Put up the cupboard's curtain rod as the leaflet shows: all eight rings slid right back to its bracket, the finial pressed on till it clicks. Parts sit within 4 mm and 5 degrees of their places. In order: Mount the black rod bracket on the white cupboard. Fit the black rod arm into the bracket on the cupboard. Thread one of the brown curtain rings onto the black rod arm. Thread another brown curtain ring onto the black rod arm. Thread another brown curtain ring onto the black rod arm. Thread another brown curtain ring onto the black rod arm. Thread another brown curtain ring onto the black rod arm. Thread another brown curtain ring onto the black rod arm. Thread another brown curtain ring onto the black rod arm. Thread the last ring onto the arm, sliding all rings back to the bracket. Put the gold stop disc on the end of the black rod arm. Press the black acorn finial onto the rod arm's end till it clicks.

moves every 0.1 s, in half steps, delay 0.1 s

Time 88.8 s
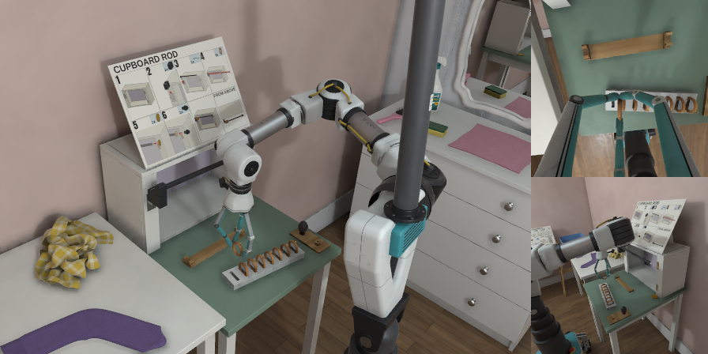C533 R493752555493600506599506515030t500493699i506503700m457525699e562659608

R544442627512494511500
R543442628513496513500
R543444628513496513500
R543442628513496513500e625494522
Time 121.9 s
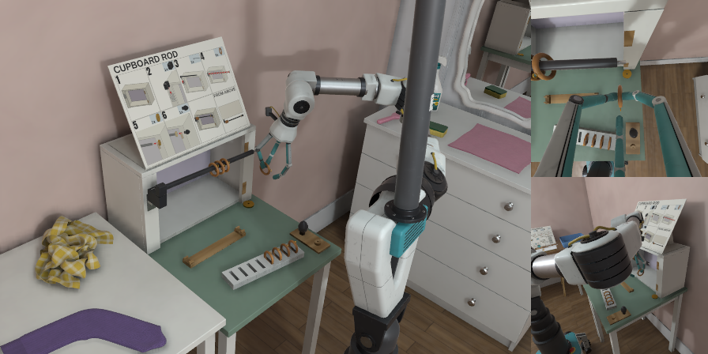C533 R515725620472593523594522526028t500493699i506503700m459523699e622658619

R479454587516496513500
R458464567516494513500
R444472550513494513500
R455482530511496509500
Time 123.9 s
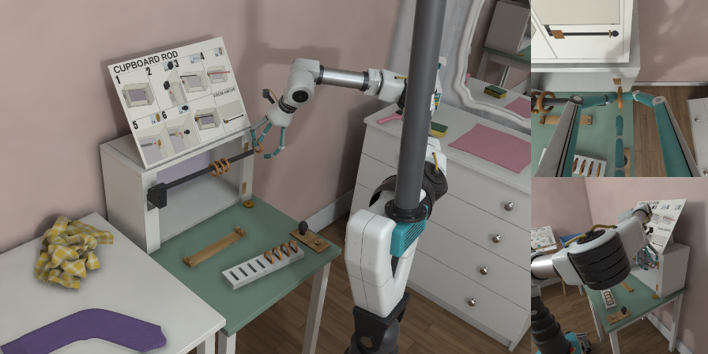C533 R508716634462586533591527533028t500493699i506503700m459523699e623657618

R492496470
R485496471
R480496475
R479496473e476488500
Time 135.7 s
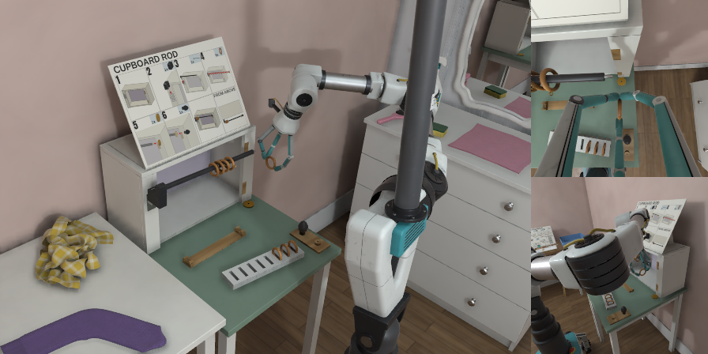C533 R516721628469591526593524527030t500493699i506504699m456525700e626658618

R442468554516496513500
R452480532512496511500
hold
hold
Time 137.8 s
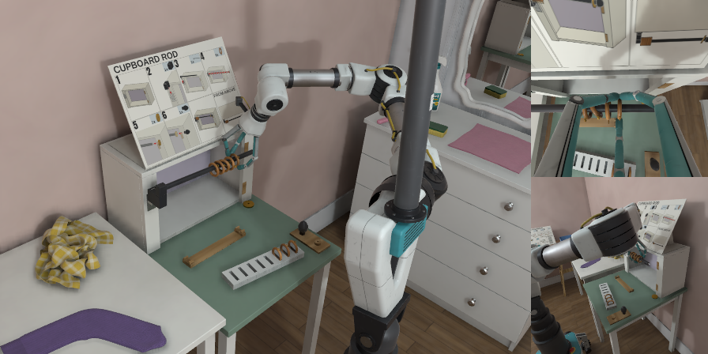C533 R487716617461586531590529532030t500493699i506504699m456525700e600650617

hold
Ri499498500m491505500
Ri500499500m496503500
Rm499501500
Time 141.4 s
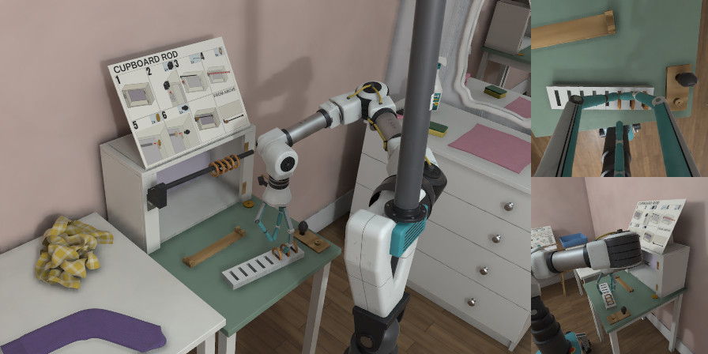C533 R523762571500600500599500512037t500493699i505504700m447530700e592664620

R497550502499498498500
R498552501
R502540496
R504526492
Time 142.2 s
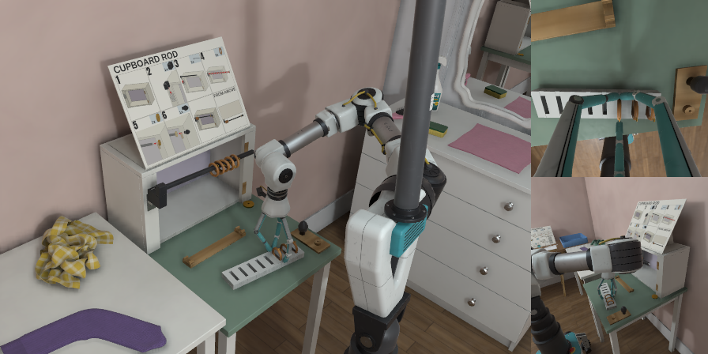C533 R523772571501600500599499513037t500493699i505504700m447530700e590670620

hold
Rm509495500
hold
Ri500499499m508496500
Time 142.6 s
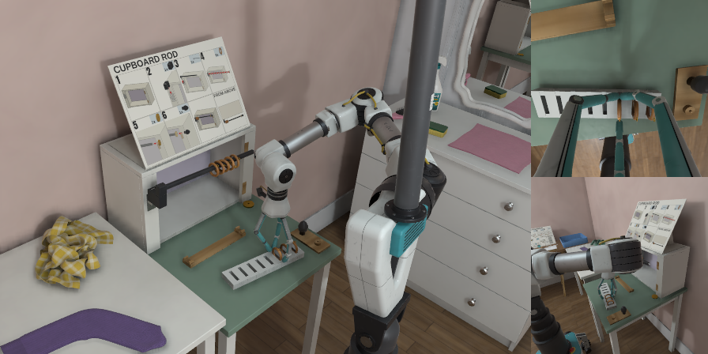C533 R523772570501600500599499513033t500493699i506504700m452527700e590670620

Rt500501500
Ri499499499m505497499
Rt500502500m507496499
Rt500503500i498499500m508495499
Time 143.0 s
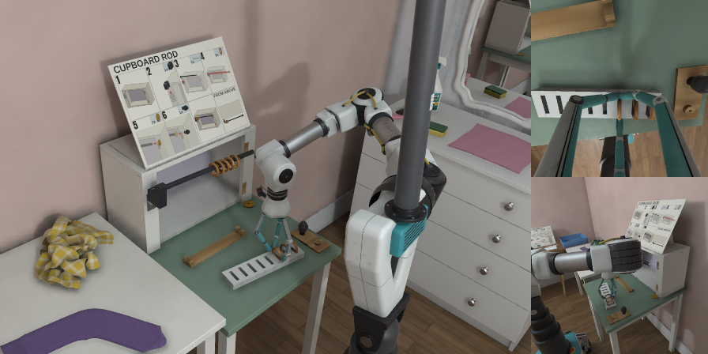C533 R523772570501600500599499513031t500493700i506503699m456526699e590670620

Rm508495500
Rt500504499i497499500m507495500
Ri496499500
hold
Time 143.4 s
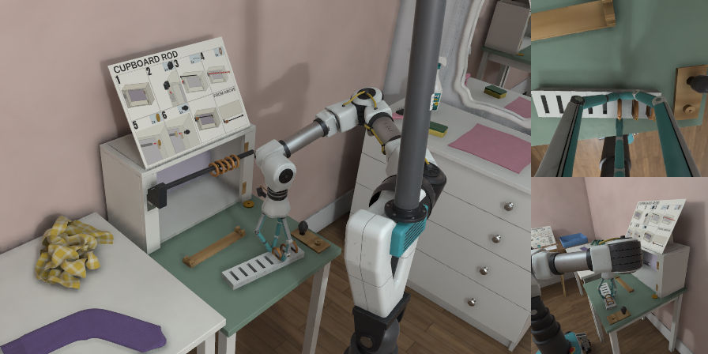C533 R523772570501600500599499513030t500494700i506503700m456525699e590670620

hold
R499480498501500502500
R500458500
R500424500504498507500e526462499
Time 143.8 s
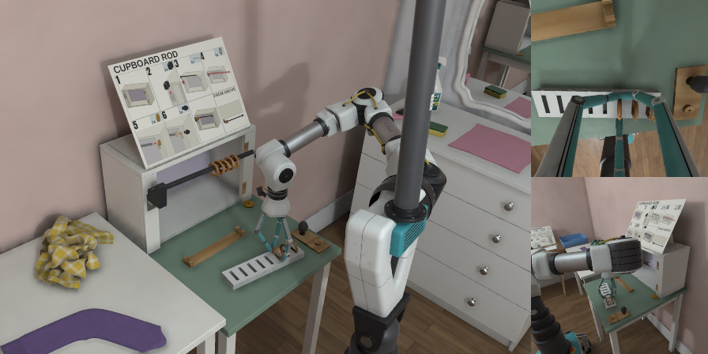C533 R523771570500600500599500513030t500494700i506503701m456525700e590670620

R502400506508496509500e542446501
R500390529512496514500
R499394556513494515500
R497408584513494515500
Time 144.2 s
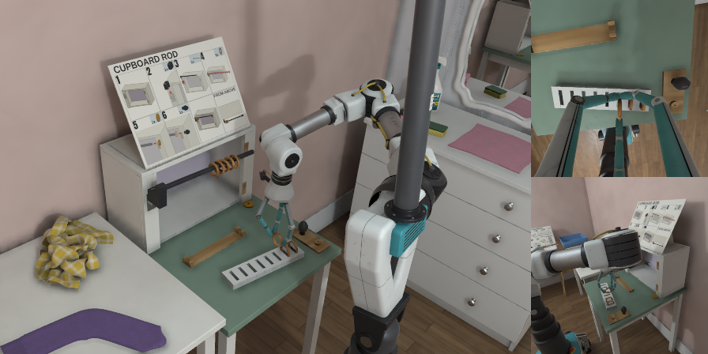C533 R523757573495600504599505515030t500494700i506503701m456525700e595662620

R495416604513494515500
R493422615514494514500
R494424620516494516500
R492424621516494516500
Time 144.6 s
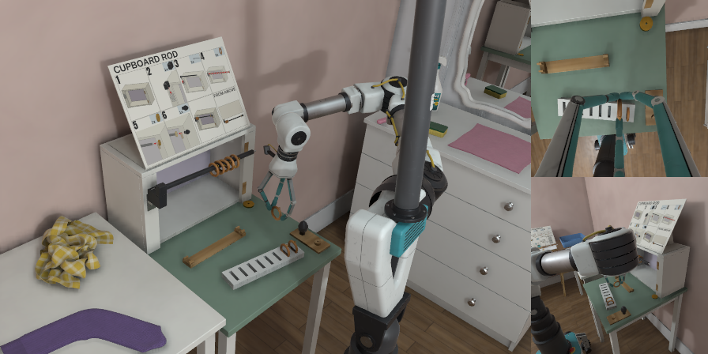C533 R521743590486598510597512519030t500494700i506503701m456525700e609659620

R492426621516494516500e578502494
R492426621516494516500e569502492
R492424621516494516500e561500490
R491426619516496516500
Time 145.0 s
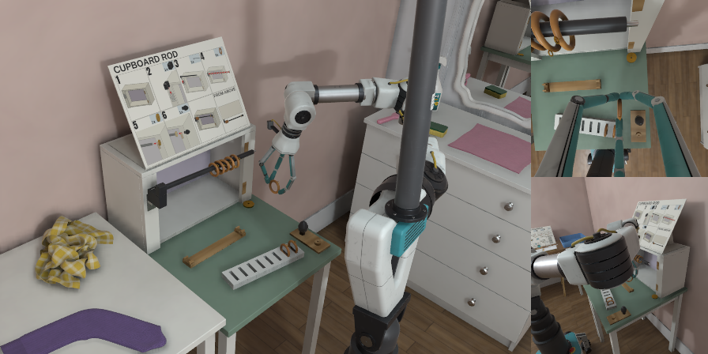C533 R519732610477596517595519524030t500494700i506503701m456525700e621659619

R488428614517496518500
R477436602517496518500
R467446587517494518500
R450460570517494515500
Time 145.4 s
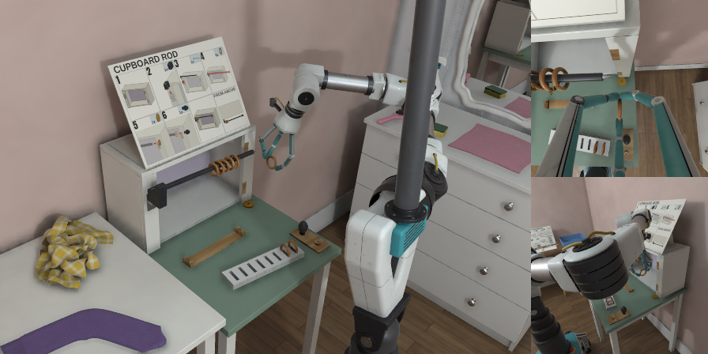C533 R516721629467591524593526528030t500494700i506503701m456525700e627659618

R441472552517494515500
R451482531
hold
hold
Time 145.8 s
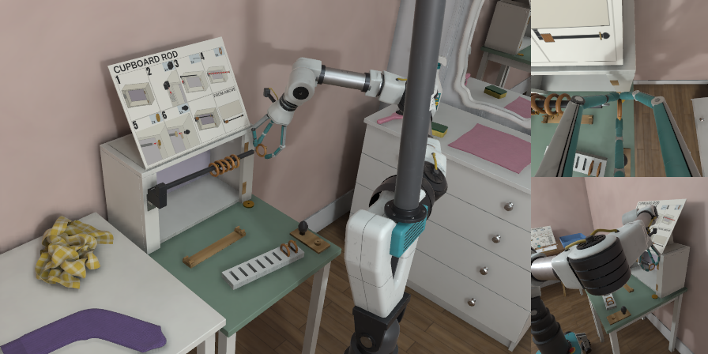C533 R507717637461587530590530533030t500494700i506503701m456525700e625659618

hold
R501496497501500502500
hold
R499496496
R489498488e493494500
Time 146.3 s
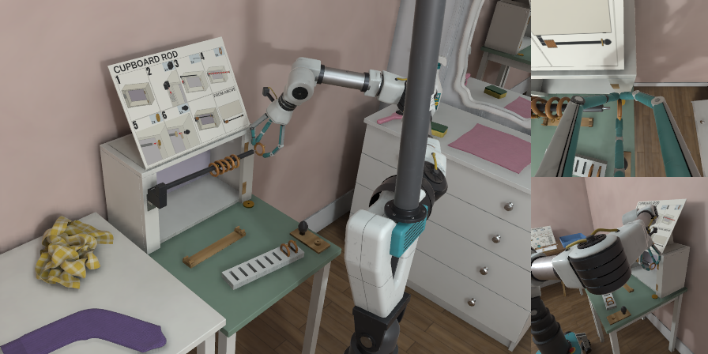C533 R507716638460586530589530533030t500494700i506503701m456525700e624659619

R479498476e478486500
R464496461502502499500
R453496448
R438494433
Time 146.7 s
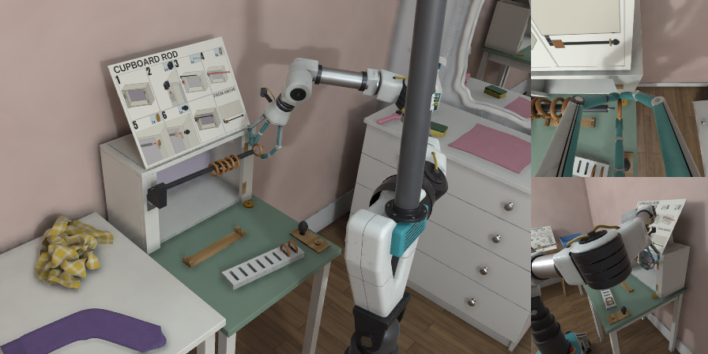C533 R504716635460586531589530533030t500494700i506503701m456525700e622657619

R430496424500500500500
R435498428
R448502441
R470502462
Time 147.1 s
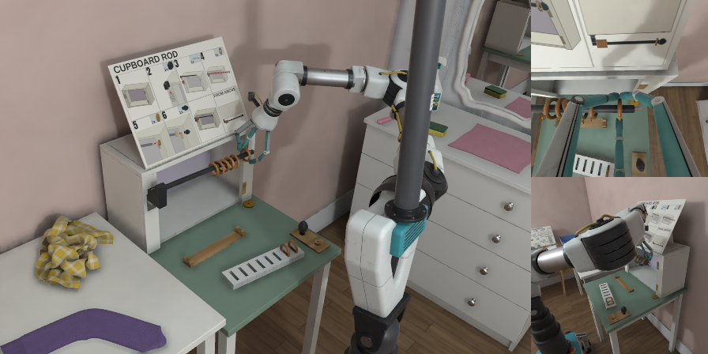C533 R494716625460586531590530532030t500494700i506503701m456525700e610653619

hold
hold
R499498496
hold
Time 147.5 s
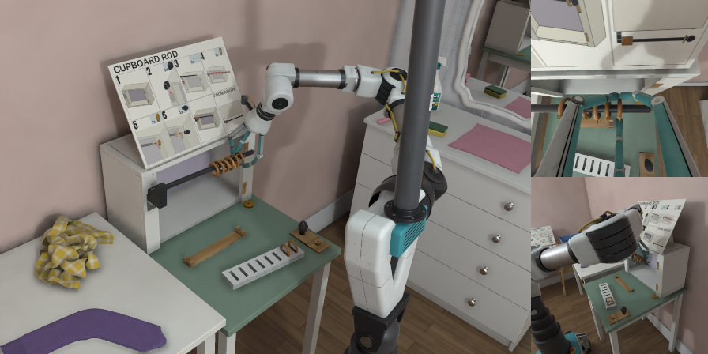C533 R490717621460586531590530532030t500494700i506503701m456525700e606652618

hold
Rt500500499i500500498m491505500
Ri501501499
Rt500499499i502501499m491505500
Ri500500499m496503500
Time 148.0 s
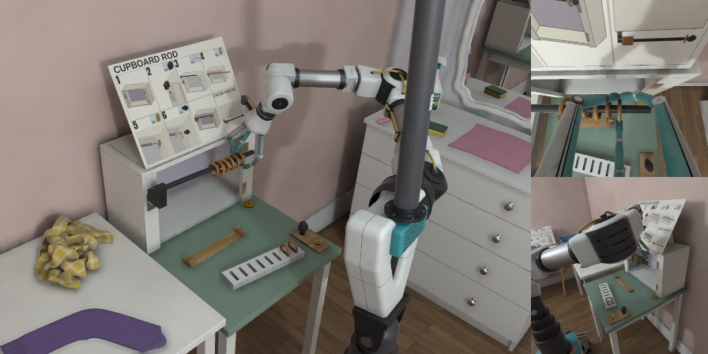C533 R490717621460586531590530532035t500494699i506504699m450528700e606652618

Ri499499500m499501500
Rt500500501m501500500
hold
Rt500501500
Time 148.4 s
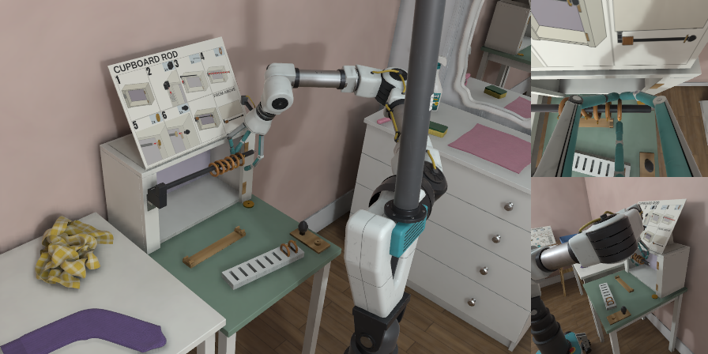C533 R490717621460586531590530532038t500493699i506504699m447531700e606652618

hold
hold
R506478491499500498500
R514458486497502495500
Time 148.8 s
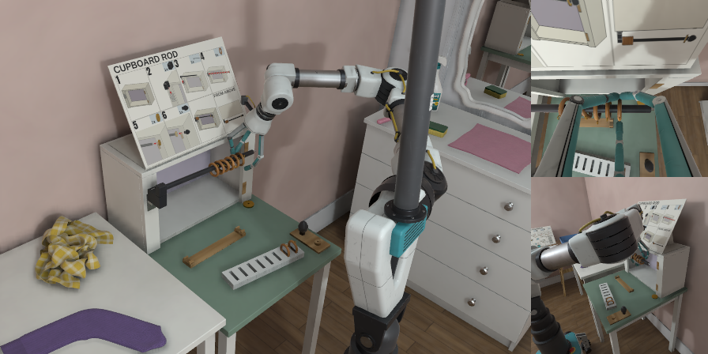C533 R490717621460586531590530532037t500494699i506503700m447530700e606652618

R534444468492504491500e514474493
R551446451488504489500
R566472434486506486500
R574508424484506484500
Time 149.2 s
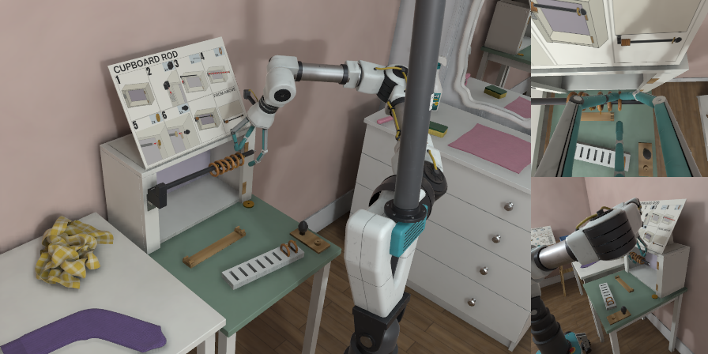C533 R494710617463589528591528530037t500494699i506504700m447530700e607649617

R571548419483506482500
R565574420483506482500
R558592422483506482500e504524507
R557600423483506482500
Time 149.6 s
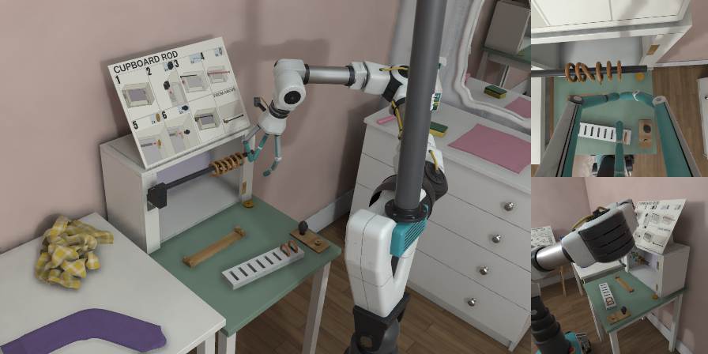C533 R506715605472593522594523525037t500494699i506504700m447530700e610650618

R554604423485506481500
R554606423485506481500
R552606424485506481500
R553606425483508482500
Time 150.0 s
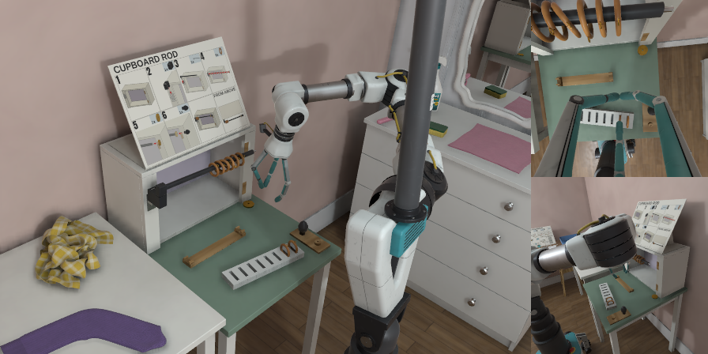C533 R515732593482597515597515520037t500494699i506504700m447530700e609654619

R551604429483508482500e481538508
R549604433485508481500
R543602442486506483500
R536596454486506483500
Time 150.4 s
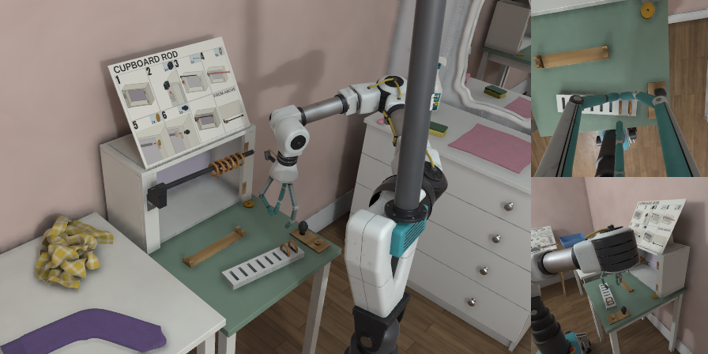C533 R524749582492599507599507515037t500494699i506504700m447530700e605659620

R526568470489504488500
hold
hold
hold
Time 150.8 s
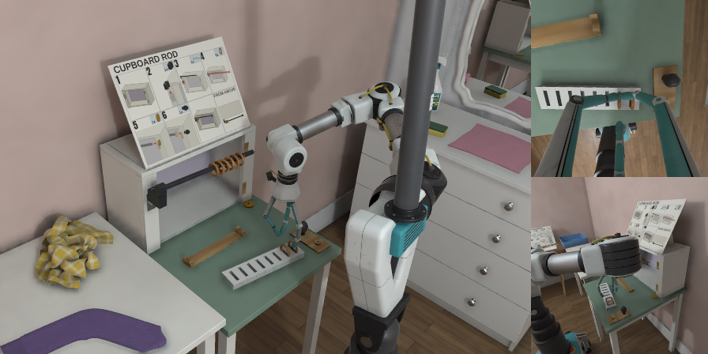C533 R529762576500600501599500512037t500494699i506504700m447530700e601665621

hold
hold
R497516499
R496534501
R496550501
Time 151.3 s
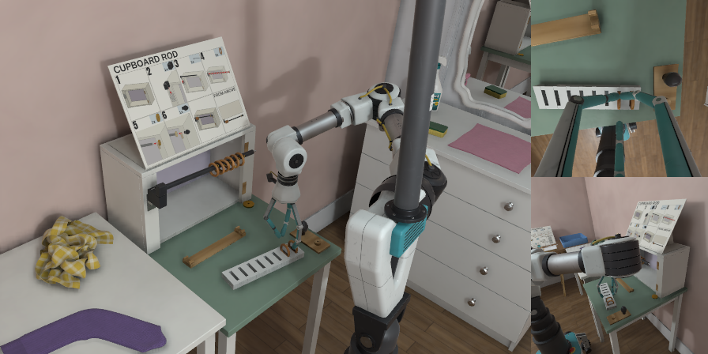C533 R530762576500600500599500512037t500494699i506504700m447530700e601665621

R496552498e489522502
R501542494e494516502
R503526493e498508501
R504512492
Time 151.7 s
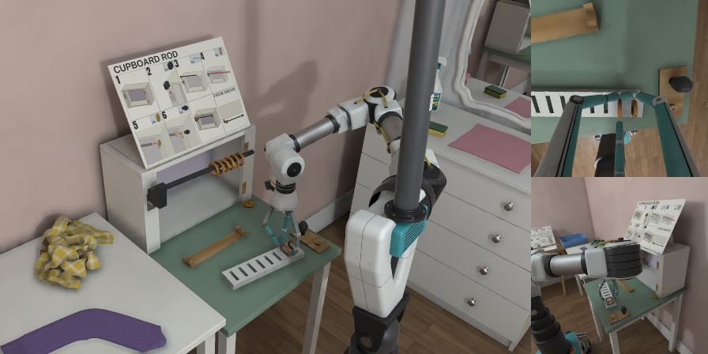C533 R529770576500600500599500512037t500494699i506504700m447530700e599669621

hold
hold
hold
hold
